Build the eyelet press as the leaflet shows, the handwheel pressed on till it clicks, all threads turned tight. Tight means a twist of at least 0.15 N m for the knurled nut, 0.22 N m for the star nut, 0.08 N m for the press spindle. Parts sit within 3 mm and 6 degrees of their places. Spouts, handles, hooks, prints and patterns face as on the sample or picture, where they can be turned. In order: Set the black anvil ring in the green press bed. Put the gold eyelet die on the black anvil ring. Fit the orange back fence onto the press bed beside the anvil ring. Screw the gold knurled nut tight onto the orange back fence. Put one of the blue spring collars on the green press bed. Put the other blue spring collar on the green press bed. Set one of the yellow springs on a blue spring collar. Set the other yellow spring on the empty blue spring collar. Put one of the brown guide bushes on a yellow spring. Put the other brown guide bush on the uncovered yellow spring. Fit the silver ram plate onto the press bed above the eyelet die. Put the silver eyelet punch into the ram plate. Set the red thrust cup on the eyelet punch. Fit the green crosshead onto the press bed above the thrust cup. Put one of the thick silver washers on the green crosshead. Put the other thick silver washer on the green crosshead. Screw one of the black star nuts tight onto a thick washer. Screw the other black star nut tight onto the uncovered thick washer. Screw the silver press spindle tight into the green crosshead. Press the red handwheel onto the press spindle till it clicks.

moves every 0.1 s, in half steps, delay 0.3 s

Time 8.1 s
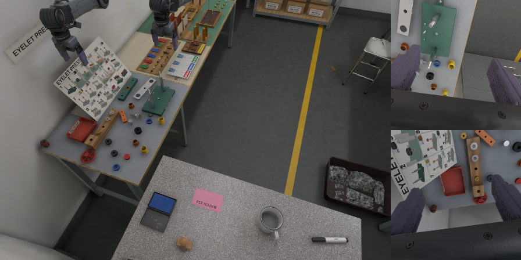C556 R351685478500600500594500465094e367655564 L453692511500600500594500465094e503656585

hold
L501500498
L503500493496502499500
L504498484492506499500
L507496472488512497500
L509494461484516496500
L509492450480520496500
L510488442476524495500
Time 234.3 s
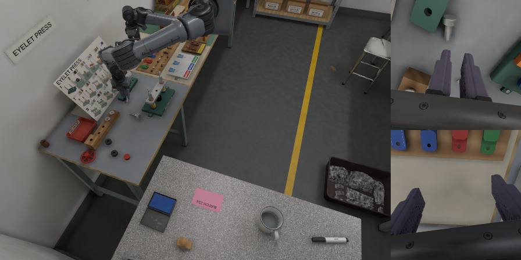C556 R391750596500600500488500401094e478720602 L384767497500600500600500498017e422656450

hold
L500500500
hold
L501502498
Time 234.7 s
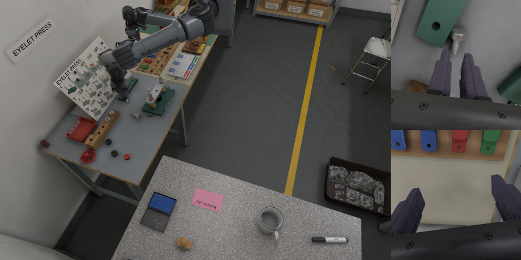C556 R391750596500600500488500401094e478720602 L382770499500600500600500499017e421658453

L500510496500496500500
L499518491498494499500
L500520494
L500518500500498500500
L500512500
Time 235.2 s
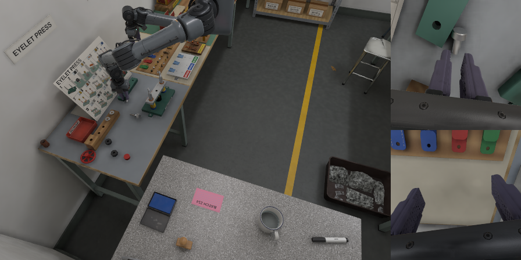C556 R391750596500600500488500401094e478720602 L382773498500600500600500501017e422660453

L500504500
hold
hold
L500502500
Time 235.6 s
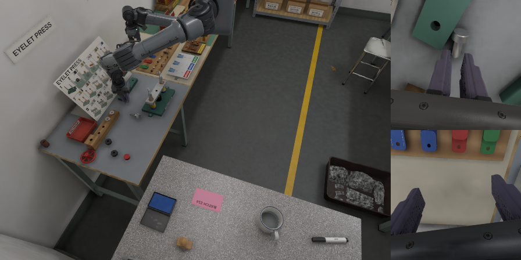C556 R391750596500600500488500401094e478720602 L382775498500600500600500502017e422661454

L500508500
L500510500
L500510500
L500512500
L500512500
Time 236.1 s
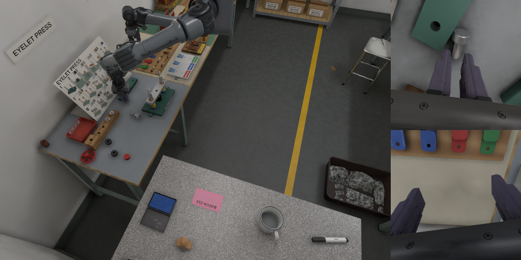C556 R391750596500600500488500401094e478720602 L382777498500600500600500502017e422662455

L500510500
L500510500
L500510500
hold
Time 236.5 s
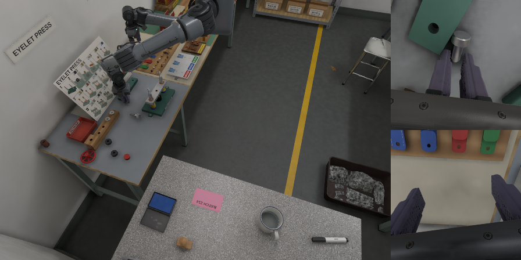C556 R391750596500600500488500401094e478720602 L382779498500600500600500502017e422664456

hold
L500500500500500500490
hold
hold
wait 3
